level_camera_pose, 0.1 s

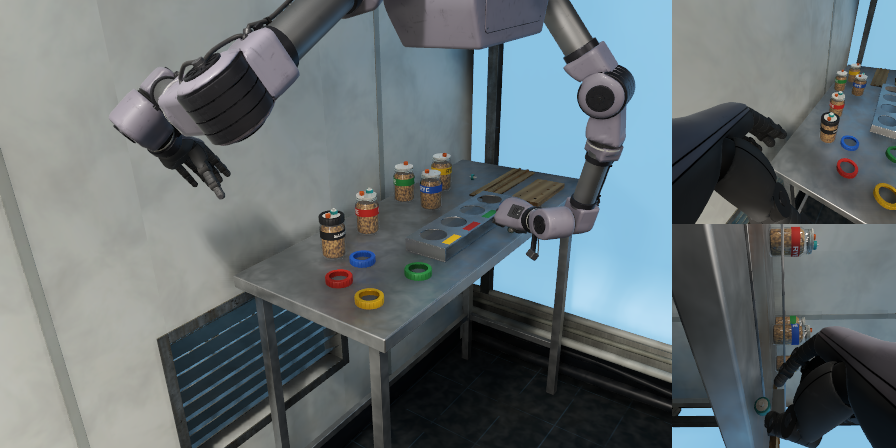R 424 652 1441, 29 55 78, -81 -29 51, 16, tips 15 25 124, 22 68 126, 5 43 74, -11 40 66, -27 37 59. L -250 366 1090, 49 87 7, 15 0 -99, 96, tips 15 12 123, 26 -105 124, 5 -106 125, -16 -106 122, -40 -102 103. Base. Camera 687, -3 39 92, 100 7 0
R606663610529555578419471551016t500500500i500500500m500500500r500500500l500500500 L437591522549587507515500401096t500500500i500500500m500500500r500500500l500500500 B500500500

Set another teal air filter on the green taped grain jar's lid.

R606663611529556578419471551016
